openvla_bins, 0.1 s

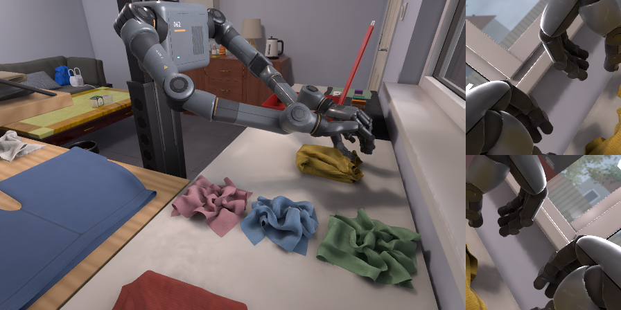R 371 -8 752, 55 82 17, 83 -54 -15, 22, tips 16 28 124, 25 66 125, 6 66 125, -14 67 121. L 419 -58 851, 54 83 16, -51 17 85, 22, tips 16 -28 123, 25 -66 124, 6 -66 124, -14 -67 121. Base. Camera 1199, 0 -88 -47

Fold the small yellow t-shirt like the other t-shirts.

126 124 124 129 127 129 68 128 127 128 128 128 128 128 128 128 128 128 128 128 121 128 129 127 130 69 128 128 128 128 128 128 128 128 128 128 128 128 128 128 128
